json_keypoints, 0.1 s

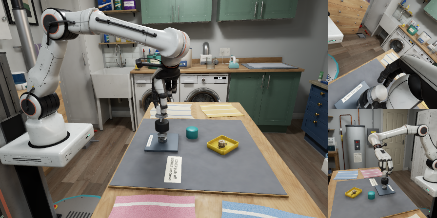R 583 35 1046, 1 1 -100, -34 94 1, 52, tips 21 29 177, 34 103 178, 9 103 178, -14 57 94, -31 55 84. Camera 698 -741 1331, -12 93 -35, 99 12 -3
{"arm": {"points": [582.2, 33.7, 1165.9, 595.4, 1.0, 1045.6, 570.4, 68.9, 1046.2], "thumb": [21.5, 29.5, 176.6], "index": [34.2, 103.4, 178.4], "middle": [8.6, 103.0, 178.3], "ring": [-14.2, 57.1, 93.6], "little": [-30.6, 54.9, 84.3]}}

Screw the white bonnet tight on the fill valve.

{"arm": {"points": [582.4, 33.6, 1166.0, 594.0, 4.6, 1045.7, 572.0, 64.9, 1046.2], "thumb": [21.5, 35.5, 176.6], "index": [33.2, 95.4, 178.4], "middle": [8.6, 96.0, 178.2], "ring": [-14.3, 57.4, 93.3], "little": [-30.2, 55.0, 84.3]}}
